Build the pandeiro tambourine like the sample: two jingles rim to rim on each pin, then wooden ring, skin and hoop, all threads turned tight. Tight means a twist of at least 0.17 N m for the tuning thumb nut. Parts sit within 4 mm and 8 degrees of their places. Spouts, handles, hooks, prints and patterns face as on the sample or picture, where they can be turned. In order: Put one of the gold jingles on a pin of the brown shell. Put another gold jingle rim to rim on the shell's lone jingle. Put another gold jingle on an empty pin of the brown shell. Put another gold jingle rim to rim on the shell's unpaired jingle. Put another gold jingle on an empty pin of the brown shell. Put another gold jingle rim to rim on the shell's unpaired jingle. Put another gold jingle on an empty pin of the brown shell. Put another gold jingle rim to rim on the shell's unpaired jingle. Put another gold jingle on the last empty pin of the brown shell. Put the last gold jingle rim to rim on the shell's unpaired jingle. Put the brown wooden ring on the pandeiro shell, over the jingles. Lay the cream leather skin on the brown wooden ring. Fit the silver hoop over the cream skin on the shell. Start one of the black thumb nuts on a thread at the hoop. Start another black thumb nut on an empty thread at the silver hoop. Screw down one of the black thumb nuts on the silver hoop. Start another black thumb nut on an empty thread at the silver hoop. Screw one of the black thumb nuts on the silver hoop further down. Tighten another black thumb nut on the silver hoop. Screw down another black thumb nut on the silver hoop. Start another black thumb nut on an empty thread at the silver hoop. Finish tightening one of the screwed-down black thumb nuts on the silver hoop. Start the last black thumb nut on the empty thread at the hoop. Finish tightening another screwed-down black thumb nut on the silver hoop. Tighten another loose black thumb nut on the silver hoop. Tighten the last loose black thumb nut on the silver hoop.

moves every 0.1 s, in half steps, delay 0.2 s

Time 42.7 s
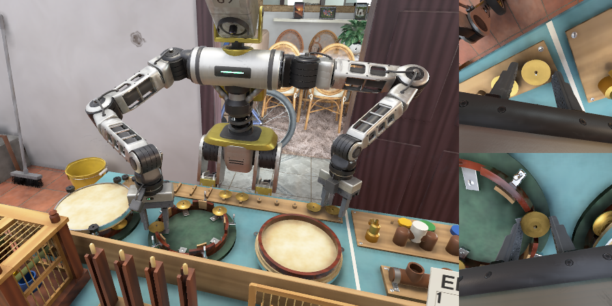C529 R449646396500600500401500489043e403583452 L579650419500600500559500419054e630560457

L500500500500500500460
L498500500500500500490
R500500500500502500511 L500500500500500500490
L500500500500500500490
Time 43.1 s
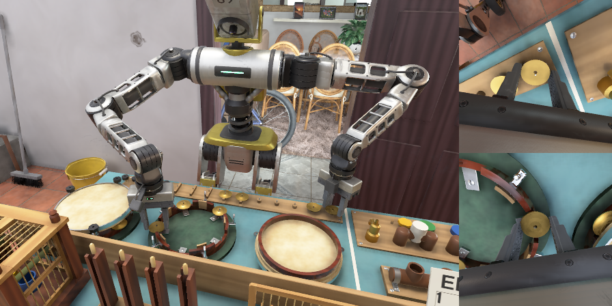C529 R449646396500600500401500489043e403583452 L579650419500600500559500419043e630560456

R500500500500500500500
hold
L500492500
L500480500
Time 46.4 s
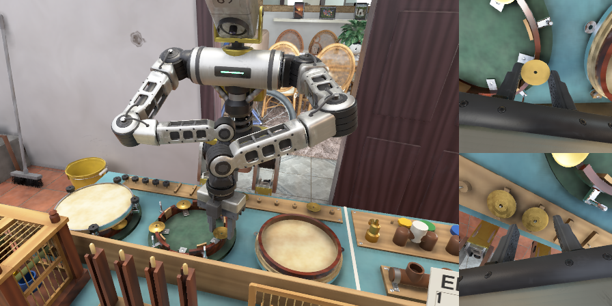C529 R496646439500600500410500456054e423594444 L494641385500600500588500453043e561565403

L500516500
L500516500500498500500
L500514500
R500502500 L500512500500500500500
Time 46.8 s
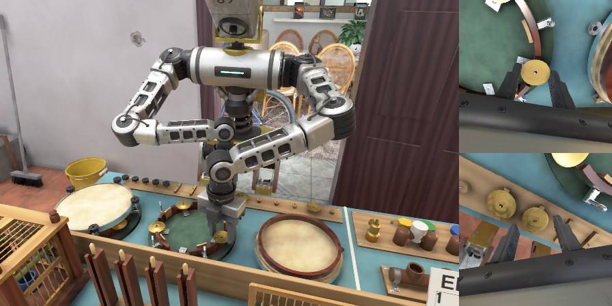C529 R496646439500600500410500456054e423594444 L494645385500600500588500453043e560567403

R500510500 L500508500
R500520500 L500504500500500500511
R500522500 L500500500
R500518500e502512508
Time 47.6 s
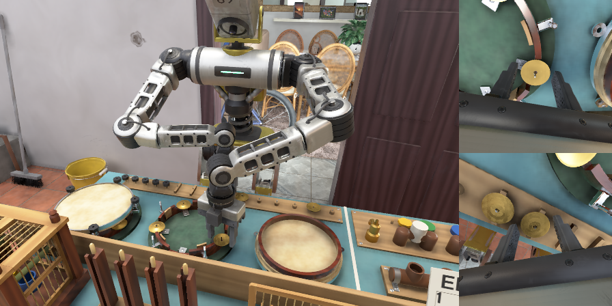C529 R496650439500600500410500456054e423596446 L494647385500600500588500453054e560568403

R500498500500500500490 L512454505500504500500
R500498500500500500490 L526444514500508500500e532462498
R500488500500500500490 L553456530500512500500e561462503
R500476500 L581478544500514500500
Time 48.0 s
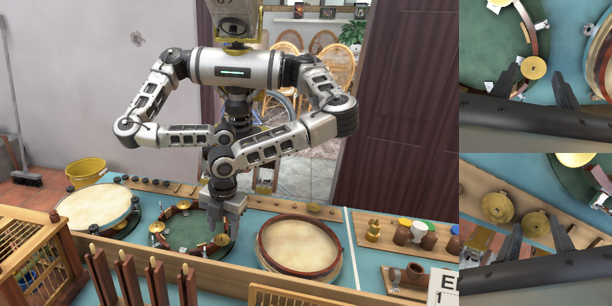C529 R496650439500600500410500456043e423596445 L496640386500600500588500452054e562566403

R501456496500508500500 L595492549500516500500
R500440485500518500500 L597498550502516500500
R500440459502528500500 L596502552502516500500
R498452435502532501500e510482483 L595500550500516500500
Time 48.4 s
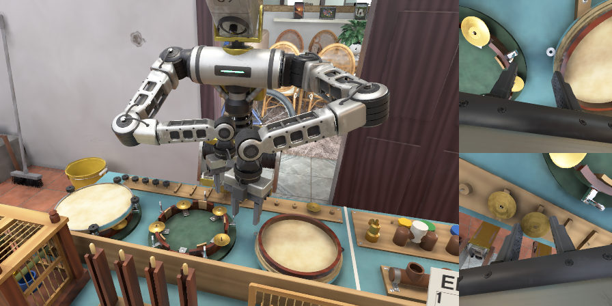C529 R496643439501600500409500459043e423593444 L513635394500600499582500443054e578559405

R497472414500534502500 L595500550500516498500
R497490406498536500500 L595500550501516498500
R496500402498536500500 L595500550502516500500
R498502402500534500500 L595502550502514500500
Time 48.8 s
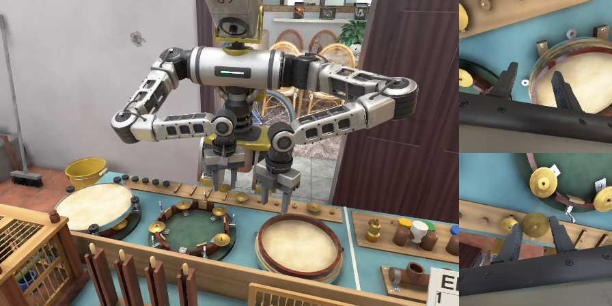C529 R495635424500600501402500482043e425589441 L533635405500600499574500433054e599559414

R498500400498534499500 L595502550502514500500
R496500400498536499500 L593504549500516498500
R496504402498536500500 L583522543500516498500
R498508408498534500500e549490484 L569544536502514500500
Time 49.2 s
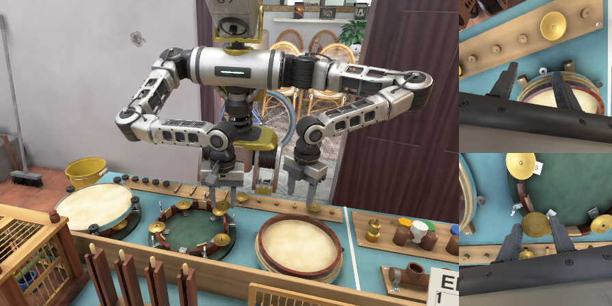C529 R494635403500600501400500508043e430586438 L553635416500600500567500425054e618559431

R499518430498526500500 L540548521502510500500
R500526457498520500500 L516538506
R499526480 L502522500
R499522494498504500500 L500508500500500500500
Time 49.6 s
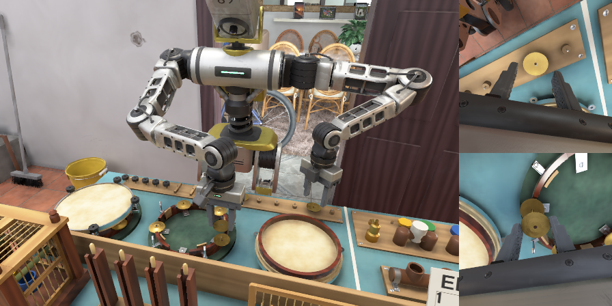C529 R494637386500600501405500530043e439584434 L565643422500600500559500420054e627561447

R500512500
hold
hold
R500506502
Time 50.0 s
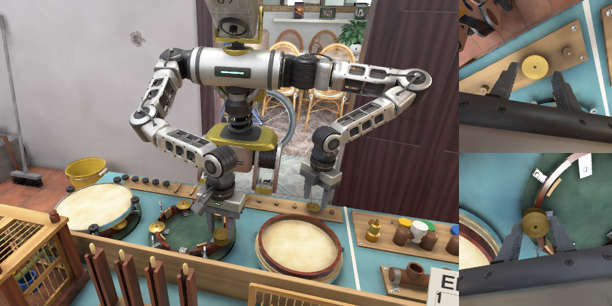C529 R494641385500600500406500533043e441585435 L565645422500600500559500419054e627561447

R500512502
R500516500
R500516500
R500516502
R500516500 L498502500
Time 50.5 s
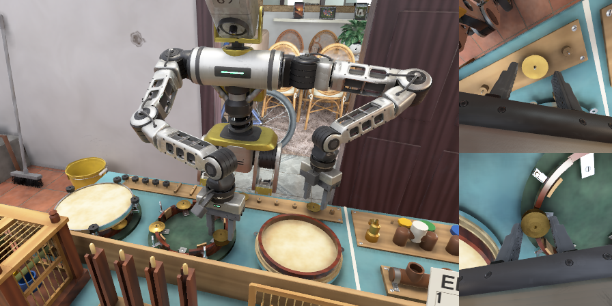C529 R494643385500600500406500533043e442586435 L565645422500600500559500420054e627561447

L498512500
R500504500502500500511 L500520502
R500500500 L500522502
L500518500
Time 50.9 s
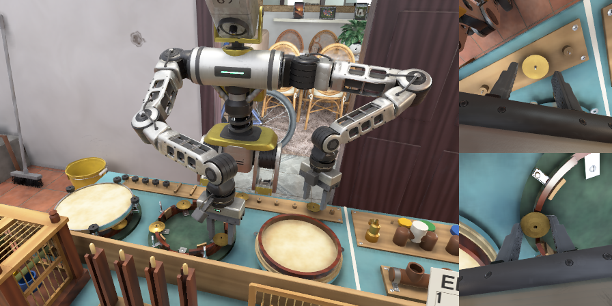C529 R494646385500600500406500533043e442587435 L565646422500600500559500419054e626561446

L500510500
R500498500 L500504500500500500460
R500488500 L500500500500500500460
R500474502 L500500500500500500460
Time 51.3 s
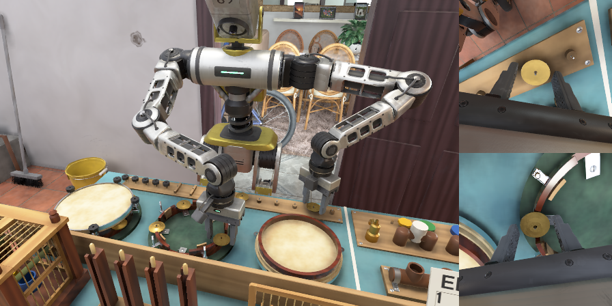C529 R494646385500600501406500533054e443587435 L565650423500600500559500420054e625562444

R503456514500490500500 L500500500500500500490
R509446529500480500500 L500498500500500500490
R518458555498472500500 L500488500500500500490
R525480582500466500500e474514511 L498472499
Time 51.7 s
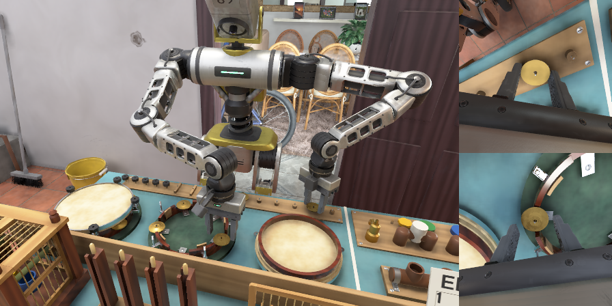C529 R494641386500600501405500531054e441585435 L565650423500600500559500420043e625562444

R528494596502464500500 L493450496500502500500
R529498598502464500500 L484436492500504500500
R529500598500462500500 L455444478500506500500e479484456
R529502598500462500500 L427462463500508500500e451484409
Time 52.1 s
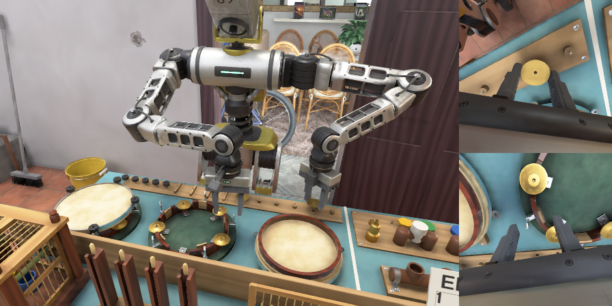C529 R499635401500600500400500508054e436586436 L564644422500600500559500419043e626561446

R528502596502464500500 L410482452500508500500e429486390
R527508592502464500500 L405494451500508500500e416492395
R527526582502464500500 L402498452500508500500e410494405
R520548565500466500500 L402502452500508500500e407500418
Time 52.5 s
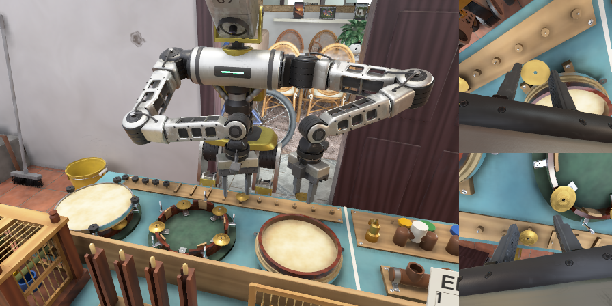C529 R505635422500600500402500481054e435589437 L551635415500600500555500416043e618558431

R511550536500476500500 L402502452499508502500e411502434
R503540514500486500500 L403500452499508502500e407504443
R500522502502494500500 L403500452500508500500e405502451
R500510500 L403500452500508500500
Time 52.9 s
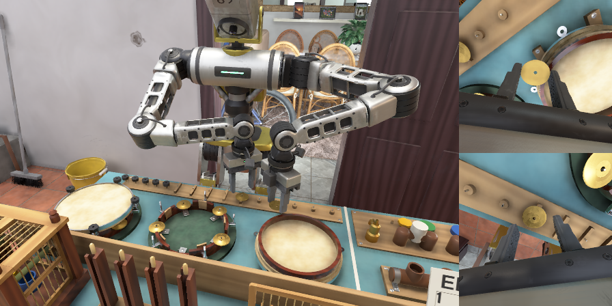C529 R509643436500600500409500458054e437593439 L530635405501600500550500413043e598558413

R500500498500500500500 L403500452499508502500
L405498451499508502500
R500500500 L405500451500508500500
L403500450500508500500
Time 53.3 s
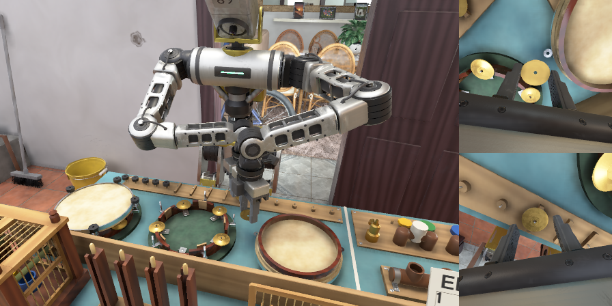C529 R509646436500600500410500456054e437594440 L509635395500600500545500410043e577559405

L403500450498508500500
L403500452498508500500
L405502451498508500500
L409504451498508500500
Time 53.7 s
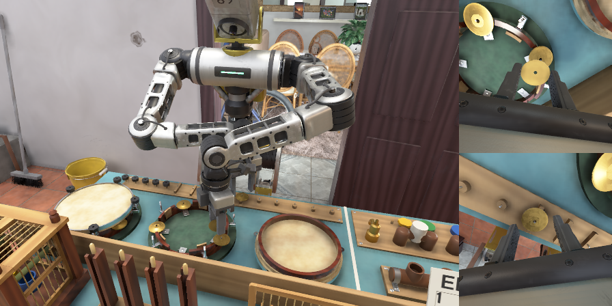C529 R509646436500600500410500456054e437594440 L489635385500600501539501408043e556562402

L429512462498506500500
L454520474498504500500
L480522484
L494520493498502500500
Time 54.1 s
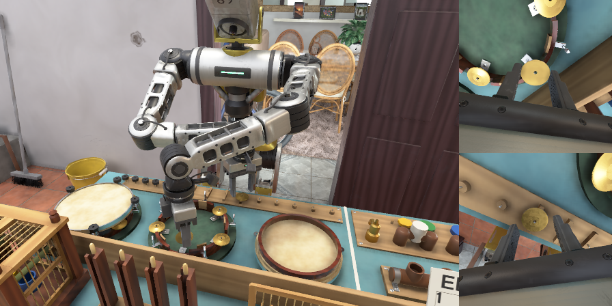C529 R509646436500600500410500456054e437594440 L470636376501600501534501406043e533566407

hold
hold
hold
hold
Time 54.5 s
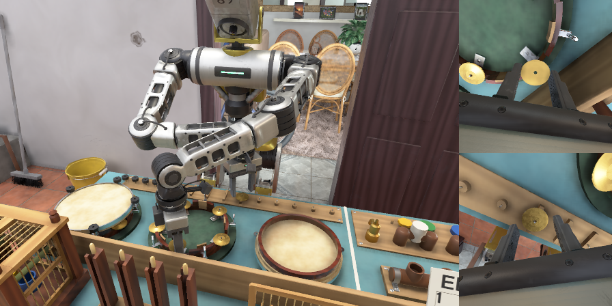C529 R509646436500600500410500456054e437594440 L467640374500600500533500405043e528569410

L502508500
L502514500
L502518500
L500516500
R502510500 L500516500
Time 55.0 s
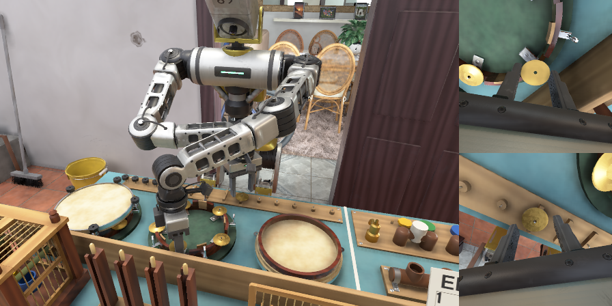C529 R509646436500600500410500456054e437594440 L468642374500600500533500405043e528570410

R502520500 L500516500
R502522501 L500514500
R500518500 L500512500
L500508500
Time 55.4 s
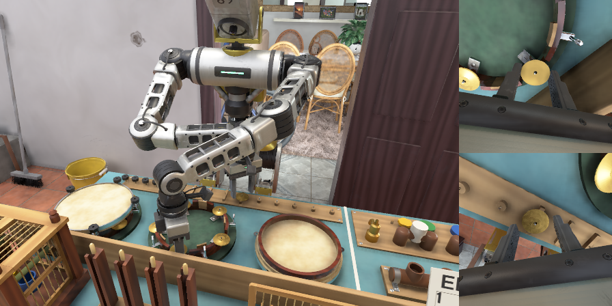C529 R510648436500600500410500456054e437595440 L468645374500600500533500405043e527572411

R500502500500500500460 L500504500500500500511
R500500500500500500460
R500500500500500500460
R500500500500500500490
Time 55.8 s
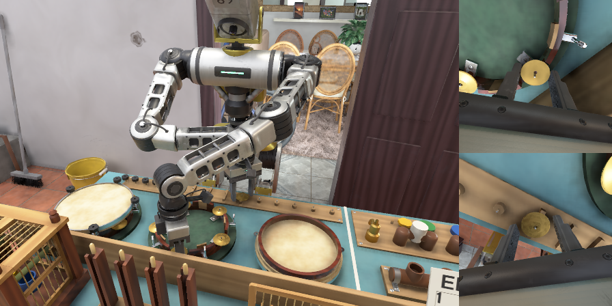C529 R510650436500600500410500456047e437596440 L468647374500600500533500405054e526573411

R500498500500500500490 L500498500
R500486500500500500490 L500486500
R500472500500502500500 L502472500500502500500
R497454497500514500500 L512452499500516500500
R494444491500526500500 L531438499500534500497
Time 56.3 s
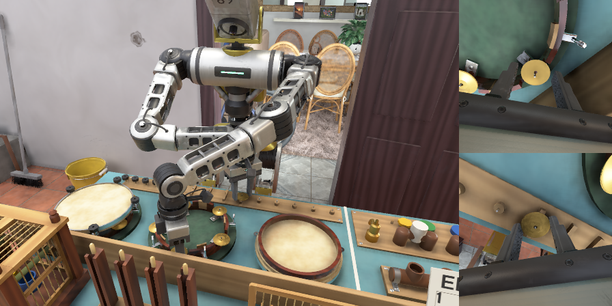C529 R510649436500600500410500456043e437595440 L468646374500600500533500405054e526572411

R486444479500534500500 L564450499500550500500
R477454465500538500500 L595474499502560500496
R468474454500540500500 L609492500502564500500
R464490447500540500500 L611498499502566500496
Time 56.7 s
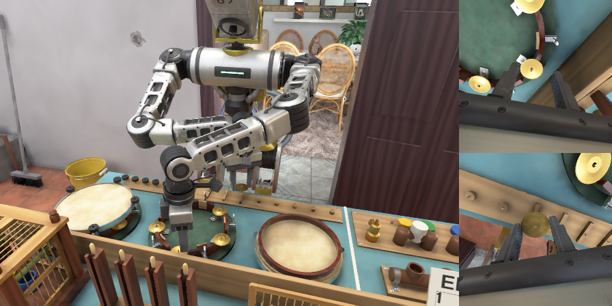C529 R508639434500600500404500471043e436591438 L474635374500600499511499401051e537565406

R463498443500538500500 L613502499502566500500
R463500443500538500500 L613502497502566500497
R461500444500538502500 L613502497500566500500e600486512
R462500446500538502500 L611500499500566500496
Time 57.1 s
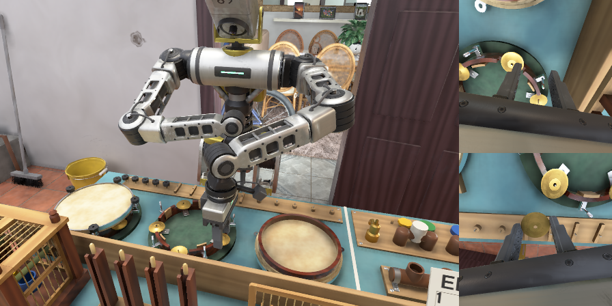C529 R501635423501600500400501499043e431589439 L498634373500600500464500407043e562562402

R462500446500538500500 L611500499502566500500
R461502444500540500500 L611500499501566498496
R461500444498540500500 L611500499500566498500
R463500443498538500500 L611500499500568500500
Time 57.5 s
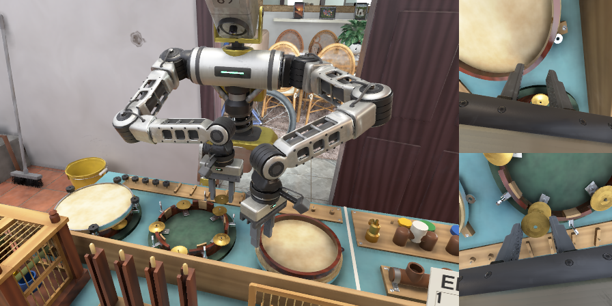C529 R493635411500600501404500527043e427588440 L522634373499600500424499435036e583560406

R464500445500538500500 L611500497500568500500
R464500445500538500500 L611500497501566498500
R461500444498538500500 L609502498501564498500
R461500444498538500500 L601502500500560500497
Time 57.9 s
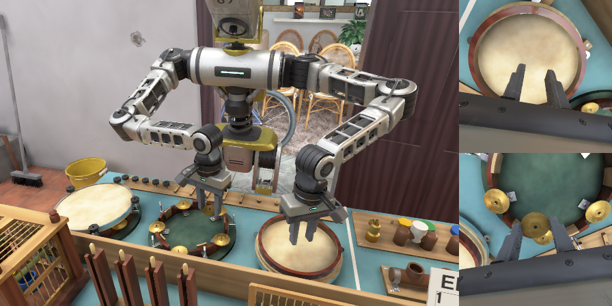C529 R485635399500600501416500554043e425586440 L545634373499600500402499478032e601559415

R464500445500540500500 L570510499500544500497
R464500445500540500500 L535516500500526500500
R461502444500538500500 L512514499e500496498
R462506446498538500500 L504506499500504498500e498496499
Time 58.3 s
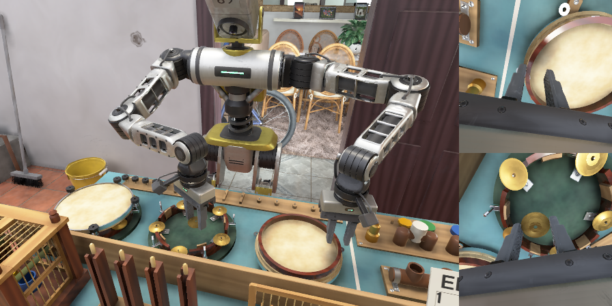C529 R477635388500600500435500576043e426584438 L565635372499600500402500518029e611560424

R470516454498536500500 Le497498497
R477524465498532500500
R487526481500520500500
R496522493500508500500
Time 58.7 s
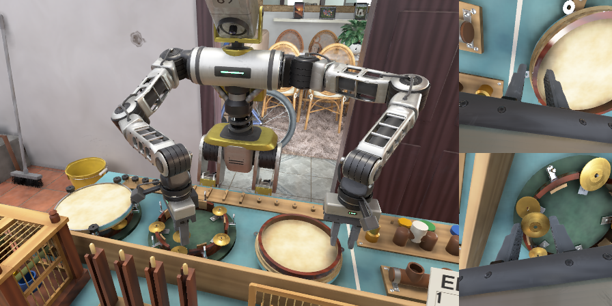C529 R469637376500600500458500591043e429583437 L567637372500600500403500524029e612559424

hold
hold
R500500502500500500500
hold
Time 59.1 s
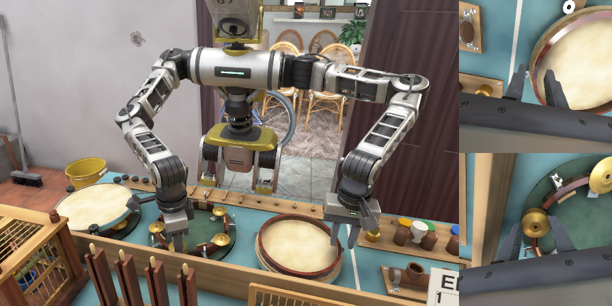C529 R467641374500600500467500594043e431584436 L567637372500600500403500524029e612559424

R500502500
R500506500 L500506500
R500512500 L500514502
R500516500 L500524502
R500516500 L500528500
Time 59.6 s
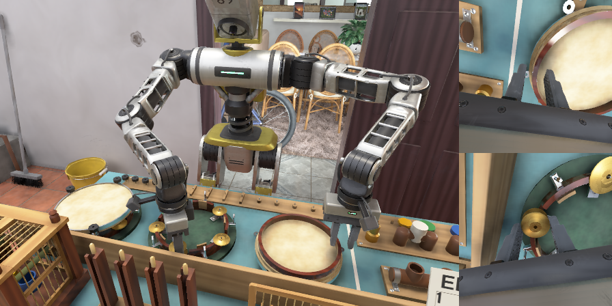C529 R467642374500600500467500595043e431584436 L567637372500600500403500524029e611559424

R500516500 L500522500
R500514500 L500514500
hold
L500502500
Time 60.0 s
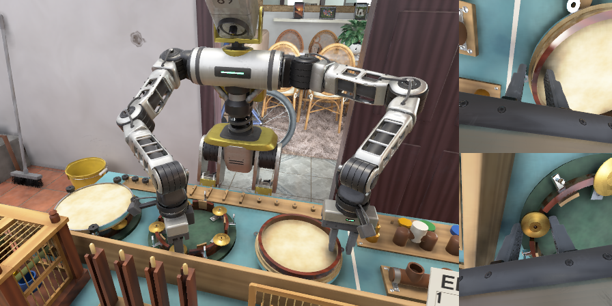C529 R467645374500600500467500594043e432585437 L567642373500600500403500524029e611561424

R500500500500500500511 L500500500500500500471
hold
hold
hold
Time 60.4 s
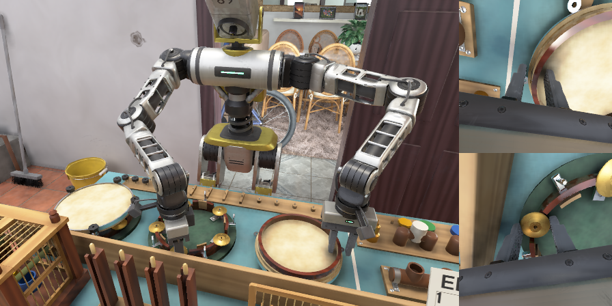C529 R467646374500600500467500594054e432586437 L567643372500600500403500524022e610561423

R500498500 L500498500
R500488500 L500488500
R500474500500498500500 L496474501
R495456503500490500500 L484456504
R488448509500478500496 L467446510
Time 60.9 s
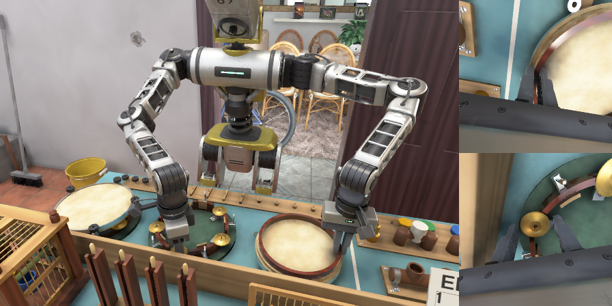C529 R467645374500600500467500594054e432585437 L567642373501600500403501524008e611561424

R474454519500468500500e459488510 L438460517
R459466527500464500483e449498519 L411480524
R451484533500462500500 L398494528
R448496538500462500488 L398498528500500502500
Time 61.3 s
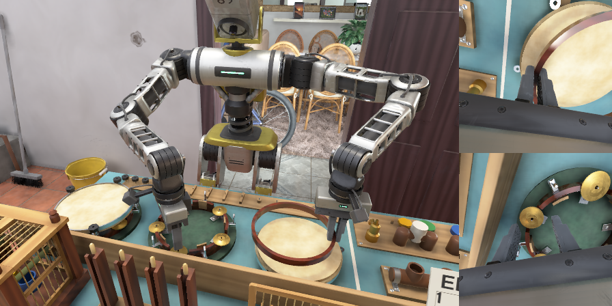C529 R465635376500600500454500589050e426582437 L560633375500600499403501524008e610558423

R448500538502462500500 L398500528e442498457
R448500538502462500487 L398500528e436496458
R446502538500462500500 L398500528
R446502538500462500488 L400500529
